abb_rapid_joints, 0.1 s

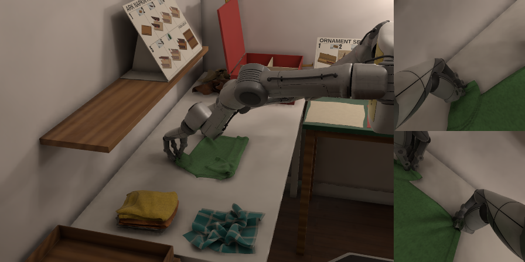R joints 37 32 -43 84 20 -63 48, 747 -217 17, 4 0 -100, 100 1 4, 0, tips 17 42 134, 25 52 135, 7 52 135, -11 51 132. L joints 87 12 -130 57 57 -26 100, 810 -14 16, 4 0 -100, -99 13 -4, 0, tips 17 -43 134, 26 -53 136, 4 -51 134, -11 -51 131. Torso joints 738. Base. Camera 240 1415 888, 29 -85 -45, -95 -30 -4
T_ROB_R: MoveAbsJ [37.2,31.8,-43.1,84.1,20.1,-63.0,47.9], vmax, fine, tool0;
T_ROB_R: g_MoveTo 0.0;
T_ROB_R: Set_thumb [17.1,41.8,134.1];
T_ROB_R: Set_index [25.0,52.4,135.2];
T_ROB_R: Set_middle [7.2,51.8,135.2];
T_ROB_R: Set_ring [-11.2,51.3,131.6];
T_ROB_L: MoveAbsJ [87.3,12.1,-130.4,57.4,56.9,-25.6,99.7], vmax, fine, tool0;
T_ROB_L: g_MoveTo 0.0;
T_ROB_L: Set_thumb [17.2,-42.5,134.0];
T_ROB_L: Set_index [26.2,-53.5,135.5];
T_ROB_L: Set_middle [3.5,-51.2,134.0];
T_ROB_L: Set_ring [-11.4,-50.7,131.1];
Set_torso [738.2];
Set_base [0.0,0.0,0.0];

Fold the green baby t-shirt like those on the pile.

T_ROB_R: MoveAbsJ [37.2,31.9,-43.1,83.9,20.1,-62.8,47.9], vmax, fine, tool0;
T_ROB_R: g_MoveTo 0.5;
T_ROB_R: Set_thumb [23.1,82.6,111.7];
T_ROB_R: Set_index [18.6,29.4,123.2];
T_ROB_R: Set_middle [5.1,39.1,128.2];
T_ROB_R: Set_ring [-11.1,52.1,131.6];
T_ROB_L: MoveAbsJ [87.1,12.1,-130.4,57.4,56.6,-25.6,99.9], vmax, fine, tool0;
T_ROB_L: Set_thumb [22.5,-82.8,111.8];
T_ROB_L: Set_index [17.6,-28.6,122.0];
T_ROB_L: Set_middle [5.5,-41.3,127.9];
T_ROB_L: Set_ring [-11.3,-50.8,131.6];
Set_base [0.0,0.1,0.0];
